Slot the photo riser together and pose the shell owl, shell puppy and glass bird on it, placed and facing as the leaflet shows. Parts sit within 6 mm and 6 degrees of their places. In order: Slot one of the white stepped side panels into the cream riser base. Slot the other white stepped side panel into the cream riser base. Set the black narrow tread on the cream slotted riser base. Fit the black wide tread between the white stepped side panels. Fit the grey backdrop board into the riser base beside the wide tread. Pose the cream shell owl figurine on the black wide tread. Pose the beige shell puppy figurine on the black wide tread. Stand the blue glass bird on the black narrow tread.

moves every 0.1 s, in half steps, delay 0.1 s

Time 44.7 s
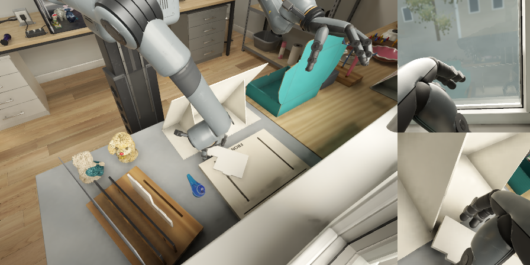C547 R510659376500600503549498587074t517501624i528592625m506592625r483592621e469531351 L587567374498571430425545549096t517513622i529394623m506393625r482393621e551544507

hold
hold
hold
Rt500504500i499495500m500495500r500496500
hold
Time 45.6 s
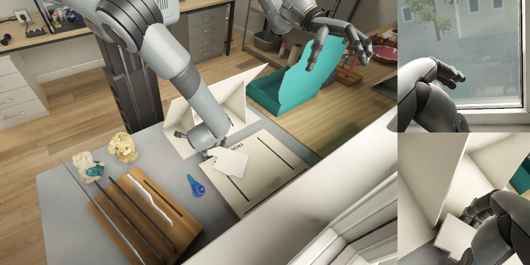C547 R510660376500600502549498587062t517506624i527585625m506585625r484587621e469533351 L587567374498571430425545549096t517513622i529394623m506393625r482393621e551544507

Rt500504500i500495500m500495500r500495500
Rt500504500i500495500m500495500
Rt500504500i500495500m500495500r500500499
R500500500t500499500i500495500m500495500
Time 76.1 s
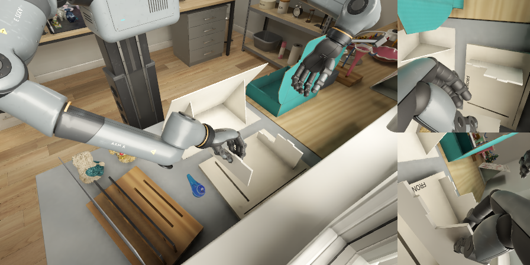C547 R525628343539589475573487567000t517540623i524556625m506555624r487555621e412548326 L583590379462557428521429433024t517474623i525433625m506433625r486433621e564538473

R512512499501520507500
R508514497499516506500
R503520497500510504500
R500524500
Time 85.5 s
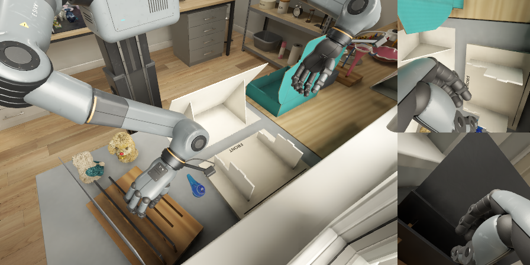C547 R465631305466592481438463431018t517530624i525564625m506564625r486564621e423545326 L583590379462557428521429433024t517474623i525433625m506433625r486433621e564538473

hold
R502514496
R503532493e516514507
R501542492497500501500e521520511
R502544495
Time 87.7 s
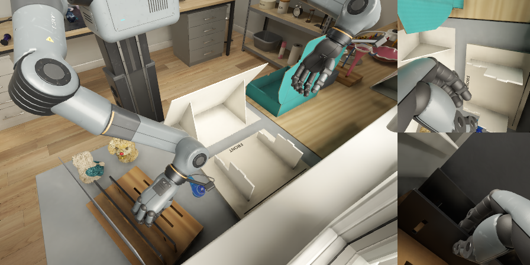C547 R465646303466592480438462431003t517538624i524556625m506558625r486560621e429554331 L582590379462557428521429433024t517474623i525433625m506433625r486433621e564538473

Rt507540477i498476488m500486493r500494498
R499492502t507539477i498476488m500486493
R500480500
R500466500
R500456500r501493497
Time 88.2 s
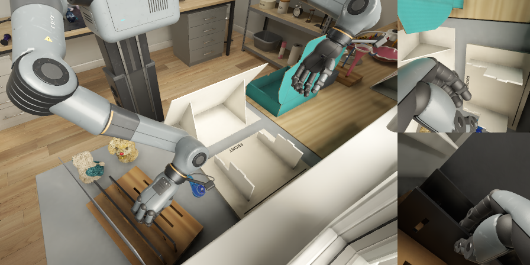C547 R465645304466592480438462431000t516540623i524556625m506557625r486560621e428553330 L583590379462557428521429433024t517474623i525433625m506433625r486433621e564538473

R501454498e491468485
R499456497
R500468500i498476487r500497499
R499486502
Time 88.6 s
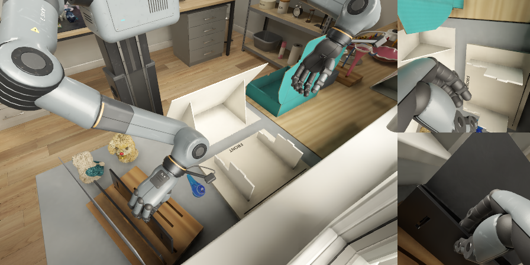C547 R466635303466592480438462431000t517540623i524556625m506556625r487557620e425546327 L583590379462557428521429433024t517474623i525433625m506433625r486433621e564538473

hold
hold
R518492508504502495500 L492502503499504497500t500502500i500497500m500497500r500497500
R536482518509504489500 L485506504498510495500t500508500i501492500m500491500r499492500
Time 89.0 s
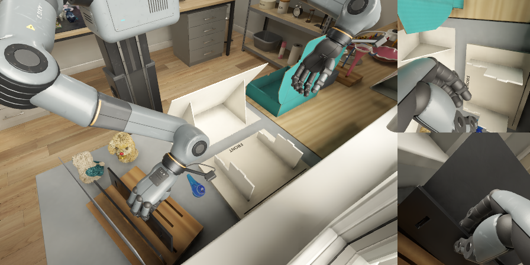C547 R465634304466592480438462431000t516540623i524556624m506556625r486557620e425546327 L582590379462557428521429433024t517474623i525433625m506433625r486433621e564538473

R552474527512506483500 L480510506496512494500t500513500i501487500m500486500r499487500
R560470533513508480500 L474510508496514494500t500517500i502484500m500483500r499486500
R571464538515508476500e515486500 L472510510497516492500t500518500i502483500m500483500r499483500
R578462541516508472500e522484501 L469512511496518489500t500519500i502482500m500483500r498483500
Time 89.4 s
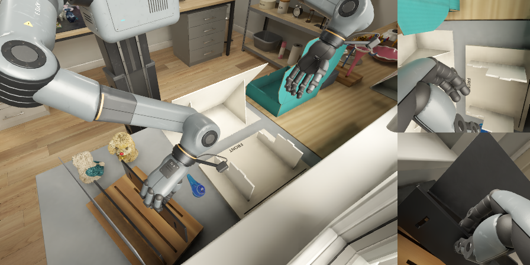C547 R478628310479597490430478432000t516540623i524556624m506556625r486557620e427544327 L577592380457557430510426433055t517489624i527417625m506417625r484418621e564538476

R584462543518510473500e523488503 L465516511496522489500t500518499i501486500m500483500r498482500
R583464545519510471500e520494504 L463516510496524489500t500516498i501485499m500484500r499486500
R581468549519508471500e519498506 L463516510496524489500
R582474551520506469500e521502507 L464516508494522489500r499494500
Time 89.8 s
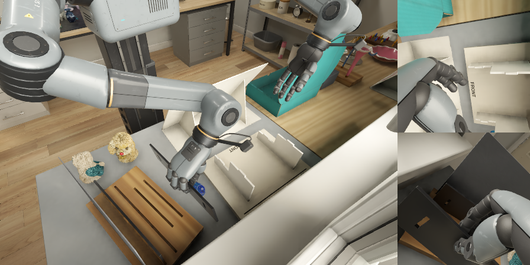C547 R495621318498600502424500435000t516540623i524555624m506556625r486557620e431543327 L571596382452559435495424435093t517509623i529400625m506398625r483399621e564537479

R579478554520508469500e520506509 L464516506494522489500
R579482559520508469500e519510511 L468516503494524489500r500498500
R579488559520506469500e519514512 L473518501496524489500
R576494562522504470500e520516513 L475518498496522489500
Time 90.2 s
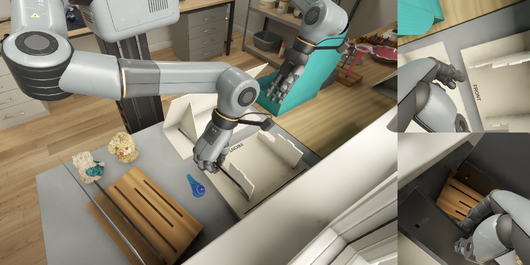C547 R516616332524596517424530442000t516540623i524555624m506556625r486558620e437545330 L562600384445561443475423442096t517513622i529394623m506393625r482393621e563538482

R573498563521504472500e520518515 L476518496494522489500
R569502561521504472500e517522516 L478518495495522487500
R562502558520504474500e514524517 L482518492495522487500
R556502553517502477500e512520516 L485516489494522489500
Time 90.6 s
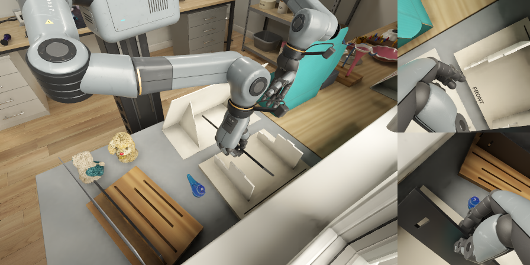C547 R531616345542586529430551450000t516540623i524555624m506556625r486558620e441548333 L557604384442563449461423449096t517513622i529394623m506393625r482393621e563538481

R548502545515502480500 L486518487494522489500
R540502537514502484500 L488518488494520489500
R533502530510502487500 L491516490496518489500
R525502524507502488500 L491514490495518491500
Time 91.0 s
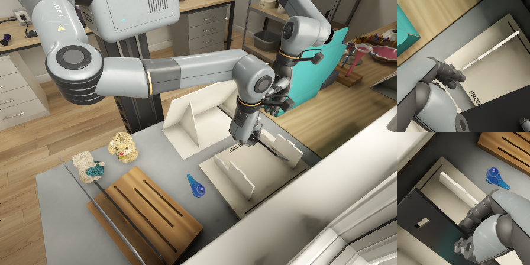C547 R544616356556574537439567458000t516540623i524555624m506556625r486558620e445553337 L554608381440567457445426461096t517513622i529394623m506393625r482393621e563540478

R512500512 L491512490495516491500
R503498503 L492510492497514492500
L492508492497512492500
L494508493498510495500
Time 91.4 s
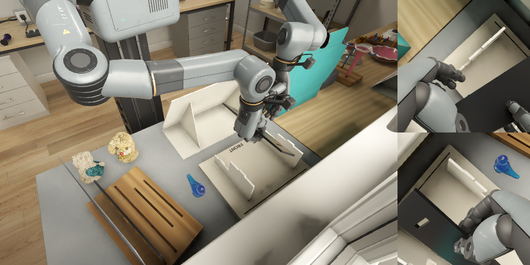C547 R547616358559571538441570460000t516540623i524555624m506556625r486558620e445554338 L553611380439569462438428470096t517513622i529394623m506393625r482393621e563541477

L494508493498508495500
L496506494497506497500
L496502498499504497500
hold
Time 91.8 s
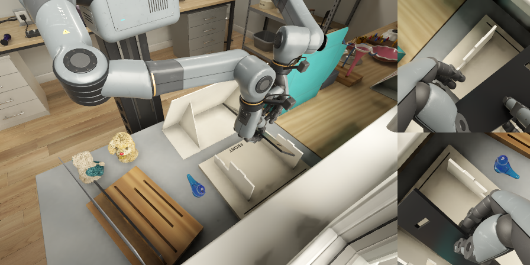C547 R547616358559571538441570460000t516540623i524555624m506556625r486558620e445554338 L552613378439571464433430475096t517513622i529394623m506393625r482393621e563542475

hold
hold
L493514501498496499500
L486528503495492498500
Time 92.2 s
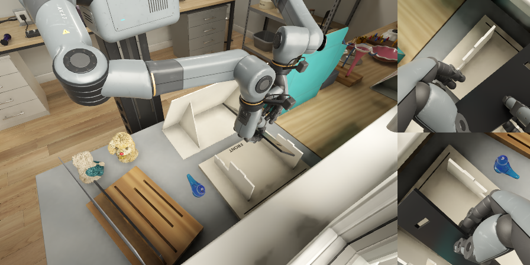C547 R547616358559571538441570460000t516540623i524555624m506556625r486558620e445554338 L552613378439571464433430476096t517513622i529394623m506393625r482393621e563542475

L479534497
L477536492496496498500
R500498500503500499500 L477532488
L480526485
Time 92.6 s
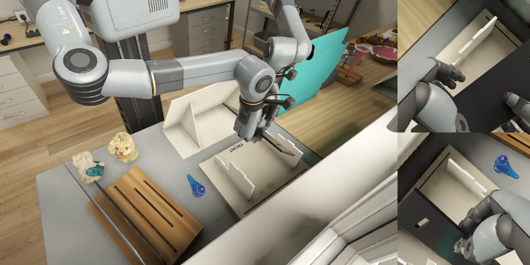C547 R547616358559571539441571460000t516540623i524555624m506556625r486558620e445554338 L547621377442571460433430475096t517513622i529394623m506393625r482393621e562545475

L486522487
L488516493
L493508497
hold
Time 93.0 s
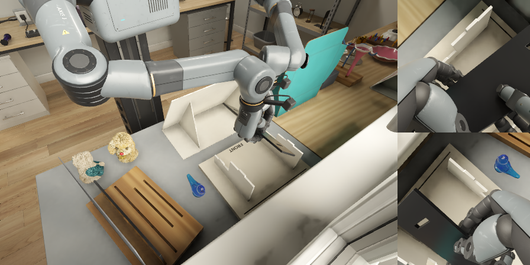C547 R547616358559570539442571461000t516540623i524555624m506556625r486558620e445554338 L544625375442571460433430475096t517513622i529394623m506393625r482393621e561549472

Rt508539477i498478489m500486493r500496499
hold
Lt500497501i499508502m500503500r500503500
Lt500495502i499510502m500505500r500505500
hold
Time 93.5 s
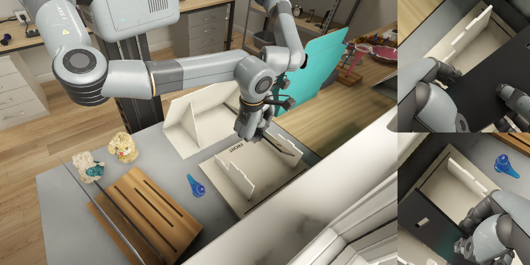C547 R547616358559570539442571461000t516540623i524555624m506556625r486558621e445554338 L544625375442571460433430475096t517513622i529396624m506393625r482394621e561549472

Lt500495501i500505500m500504500r500504500
Lt500495501i500503500m500504500r500504500
Lt500494500i500503500m500504500r500504500
Lt500495500i500504500m500505500r500504500
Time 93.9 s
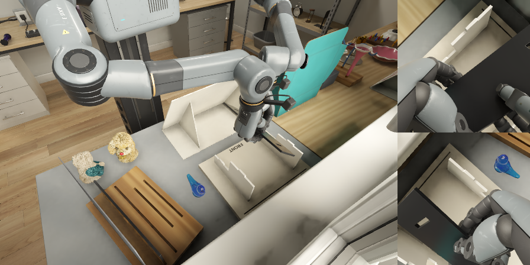C547 R547616358559570539442571461000t516540623i524555624m506556625r486558621e445554338 L544625375442571460433430475086t517505624i528406625m506400625r483400621e561549472

Lm500505500r500504500
Lt500496500i500498500m500505500r500505500
Lt500496500m500505500r500505500
Lt500496500m500505500r500505500
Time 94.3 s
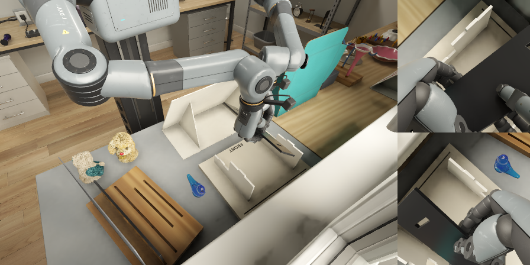C547 R547616358559570539442571461000t516540623i524555624m506556625r486557621e445554338 L544625375442571460433430475077t517500624i528407625m506406625r483406621e561549472

Lt500502500m500505500r500505500
Li500499500m500505500r500505500
Lt500502500m500505500r500505500
Lm500505500r500505500
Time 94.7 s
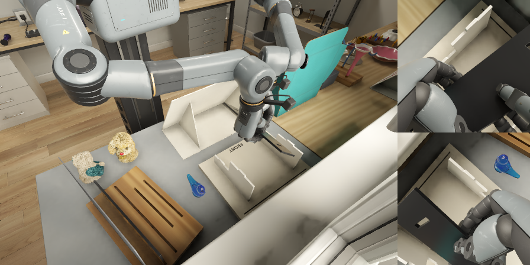C547 R547616358559570539442571461000t517540623i524555624m506556625r486557621e445554338 L544625375442571460433430475076t517501624i528404625m506413625r484413621e561549472

Lm500505500r500505500
Li500499500m500505500r500505500
Lm500505500r500499500
Lm500505500
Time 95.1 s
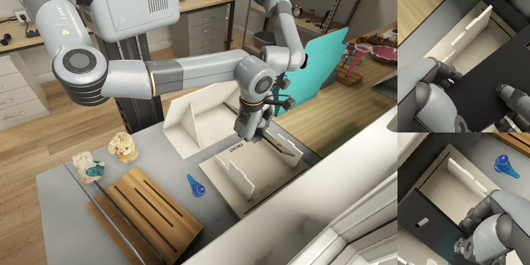C547 R547616358559570539442571461000t517540623i524555624m506556625r486557621e445554338 L544625375442571460433430475074t517501624i528403625m506418625r484416621e561549472

Lm500505500
Lt500495500i500502500m500501499r500501500
Lt500485501i500507501m500503499
Lt501476500i499512501m500505498r500503500
Lt501476500i499512501m500507499r500504500
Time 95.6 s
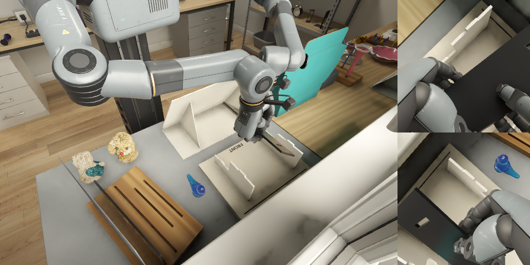C547 R547616358559570539442571461000t517540623i524555624m506556625r486557621e445554338 L544625375442571460433430475069t517499624i528406625m506421624r484415621e561549472

Lt501476499i499511501m500509499
Lm500509499r500504500
Lr500504500
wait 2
R497500501t504521491i499488495m500493497r500498499
Rt500501500i500499500m500499500r500499500
Rt500499500i500501500m500501500r500501500
Rt500499500i500502500m500502500r500502500
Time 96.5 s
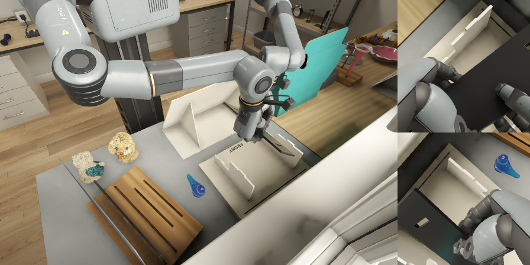C547 R547616358559570539442571461002t517537624i524556625m506556625r486557621e445554338 L544625375442571460433430475065t517497624i528409626m506422624r484416621e561549472

Rt500499499i500502499m500502499r500503500
Rt500499500i500502500m500503500r500503500
Rt500491500i501509500m500508500r499508500
Rt500488500i501512500m500511500r499511500
R500500500m500508500r499508500
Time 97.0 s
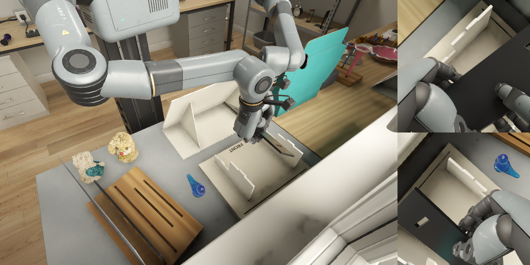C547 R547616358559570539442571461010t517534624i525560624m506561625r486562621e445554338 L544625375442571460433430475065t517497624i528409626m506422624r484416621e561549472

Ri500504500r500503500
hold
hold
hold
hold
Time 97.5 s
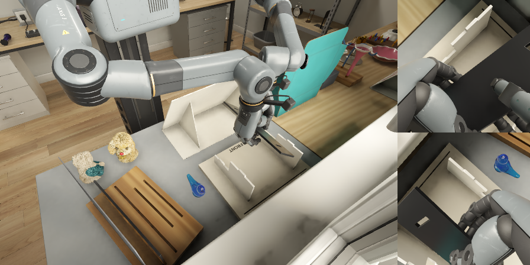C547 R547616358559570539442571461028t516524623i526569624m506569625r485569621e445554338 L544625375442571460433430475065t517497624i528409626m506422624r484416621e561549472

R487488494 L502498496499506497500
R473476486 L503500493499512493500
R461466479 L505500489499518488500
R452460475e457478468 L503500488499522487500
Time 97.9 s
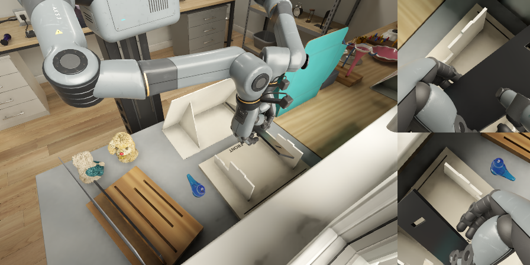C547 R543613356559570539442571461028t516524623i526569624m506569625r485569621e442553336 L545626374442572463429433480065t517497624i528409626m506422624r484416621e562549471

R448454473 L504502486498526484500
R448450473 L507502484496530483500
R456452476498500499500 L509500484497530481500
R468456484497500497500 L506502485497530481500
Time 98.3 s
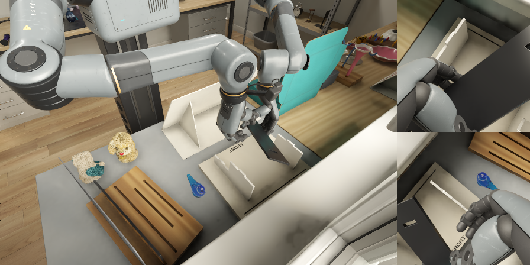C547 R532603350560570539442571461028t516524623i526569624m506569625r485569621e431549329 L547626371444579474419441497065t517497624i528409626m506422624r484416621e562548467

R491462496500500500500 L506502485497532481500
R510468507503500503500e518498504 L506502487497532481500
R514482508e519504506 L505500489497530481500
R507494503e507504503 L503502493496530483500
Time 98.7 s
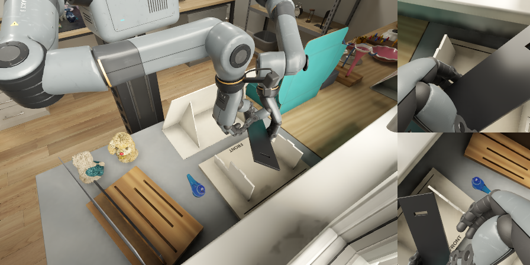C547 R530595350560570539442571461028t516524623i526569624m506569625r485569621e428546327 L548627368451586485413453518065t517497624i528409626m506422624r484416621e562547464

L501500494496530483500
L495500496497530481500t502476499i500509500m500507499r500504500
L495500498497530481500
L496500500497530481500
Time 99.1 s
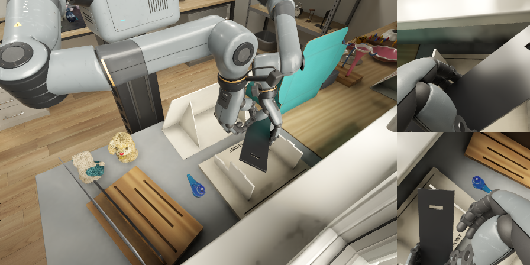C547 R531595350560570539442571461028t516524623i526569624m506569625r485569621e429547328 L548628367460591493415466539064t517497624i528410625m506422624r484417621e562546462

L496500505497530481500
L492500508497530481500
L490500509497530481500
L487502510497532481500
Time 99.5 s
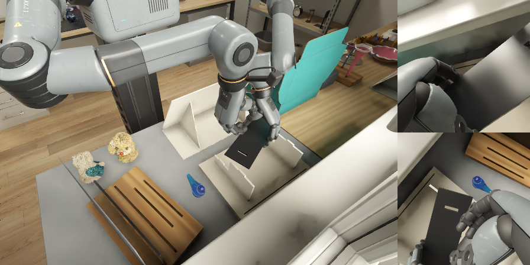C547 R531595350560570539442571461028t516524623i526569624m506569625r485569621e429547328 L547629369474597500424480561064t518496624i528410625m506422624r484417621e563544463

L487504510496532483500
L488508512496530483500
L488514512497528481500t500477499i500507501
L489522510498526484500
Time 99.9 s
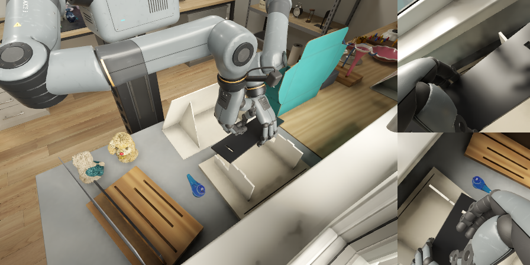C547 R531595350560570539442571461028t516524623i526569624m506569625r485569621e429547328 L545631371488599502438491578064t518496624i528410625m506422624r484417621e563543465

L490536509499522488500
L493548506498516490500i500509501
L496552505498508495500t499477499i500509501
L499548502i500509501m500507500
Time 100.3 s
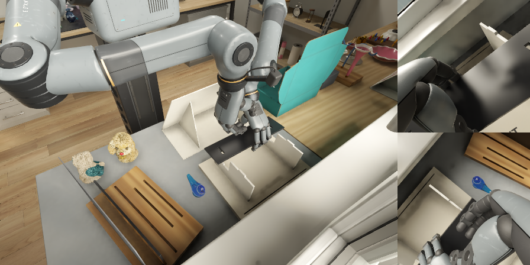C547 R531595350560570539442571461028t516524623i526569624m506569625r485569621e429547328 L544639372496600502448496585064t518496624i528409625m506422624r484417621e563546464

L500540500500500500500i500508501
L500528500i500508500
L500514500i500508501m500508499r500504500
Li501508501r500504500
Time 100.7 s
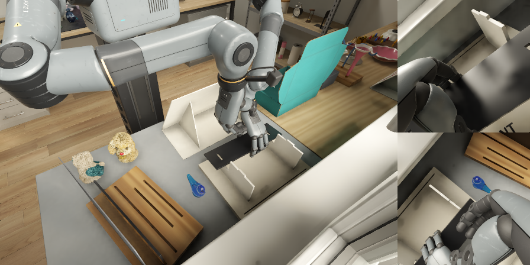C547 R531595350560570539442571461028t516524623i526569624m506569625r485569621e429547328 L544647372496600502448496585064t517496624i528410625m506421625r484417621e561551463

Li501508501r500504500
Li500509501r500504500
Li501509501r500504500
Li501509501r500504500
Lt501477499i501509501r500504500
Li501509500r500504500
Li501509500r500504500
Li501508501r500504500
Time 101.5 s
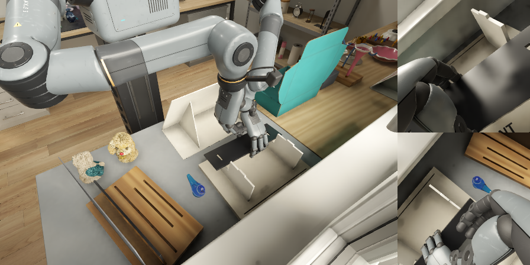C547 R531595350560570539442571461028t516524623i526569624m506569625r485569621e429547328 L544647372496600502448496585065t517497624i528409625m506421625r484417621e561551463

Li501507501r500504500
Li501507501r500504500
L500500500i501508501r500504500
L501506503499498497500i501508501r500504500
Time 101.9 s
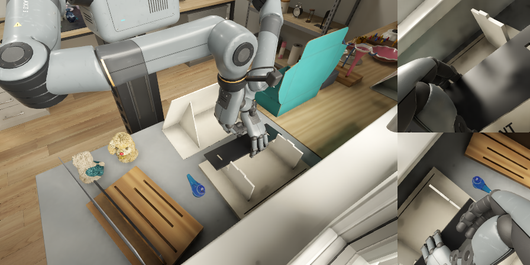C547 R531595350560570539442571461028t516524623i526569624m506569625r485569621e429547328 L544647372496600502448496585065t517497624i528409625m506421625r484417621e561551463

L503510503500496496500i501508501r500504500
L505510504500496496500i501509500r500504500
L505510504499496497500i501509500r500504500
L503510503i501508501r500504500
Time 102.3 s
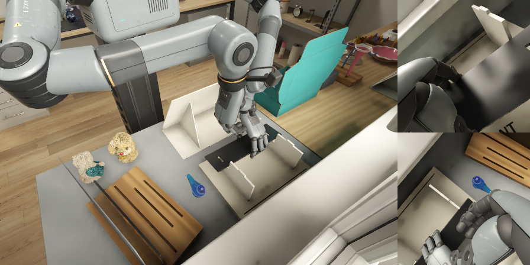C547 R531595350560570539442571461028t516524623i526569624m506569625r485569621e429547328 L545649373498600501446498584064t517497624i528410625m506421625r484417621e560553463

L500506500i501507501r500504500
L500504500i501507501r500504500
L500504500i501508501r500504500
L501502498i501508501r500504500
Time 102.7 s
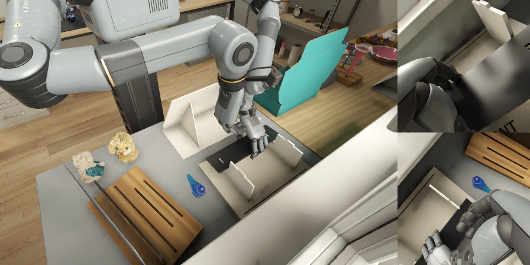C547 R531595350560570539442571461028t516524623i526569624m506569625r485569621e429547328 L545651373499600501445498584065t517497624i528409625m506421625r484417621e560554463

L502500496502500501500i501508501r500504500
L502500495504500502500i501509501r500504500
L502502496505500502500i501509501r499504500
L500502500507500505500i501508500r499504500
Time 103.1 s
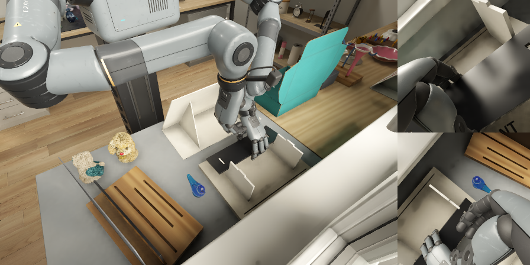C547 R531595350560570539442571461028t516524623i526569624m506569625r485569621e429547328 L546652372498600503445497584065t517497624i528409625m506421625r484417621e559554461

L499504502508500506500i501508500r499504500
L499504502507500505500i501508501r499504500
Li501507501r499504500
L499502502502500501500t500477499i501507501r499504500
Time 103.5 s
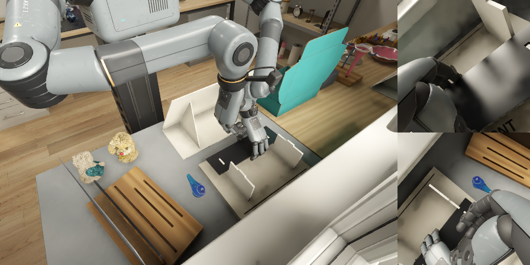C547 R531595350560570539442571461028t516524623i526569624m506569625r485569621e429547328 L546653373494599508445490583065t517497624i528409625m506421625r484417621e560553459

Li501508501r499504500
Li501508501r499504500
Li501508501r499504500
Li501509501r499504500
Lt500483500i501507500m500506499r500503500
Lt500494500i500502500m500502500r500501500
Lt500501500i500499500m500499500r500499500
Lt500501500i500498500
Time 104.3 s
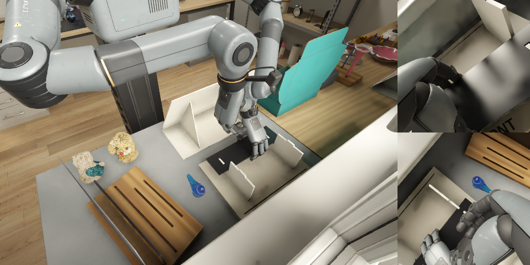C547 R531595350560570539442571461028t516524623i526569624m506569625r485569621e429547328 L546653373494599509446489583065t517497624i528409625m506421625r484417621e560553459

Lt500501500i500498500m500498500r500498500
Lt500501500i500498500m500498500r500497500
Lt500505501i501494501m500493500r499492500
Lt500511499i501488498m500480499r499484500
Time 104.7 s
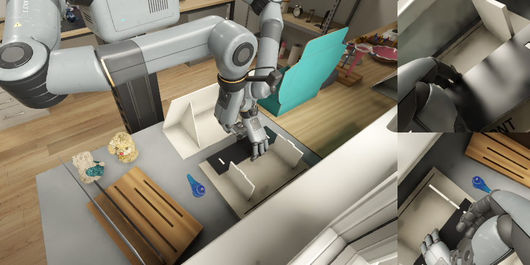C547 R531595350560570539442571461028t516524623i526569624m506569625r485569621e429547328 L545653373494599509446489583072t517500623i528405625m506418625r484414621e559553459

Lt500512498i501489497m500475499r498482500
Li501492497r499489500
Lt500504499i501492497m500492500r499493500
Li501495498
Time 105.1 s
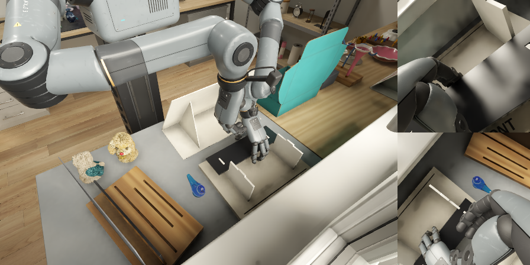C547 R531595350560570539442571461028t516524623i526569624m506569625r485569621e429547328 L545653373494599509446489583096t517512622i529396624m506395624r482396621e559553459

Li500501500
hold
hold
hold
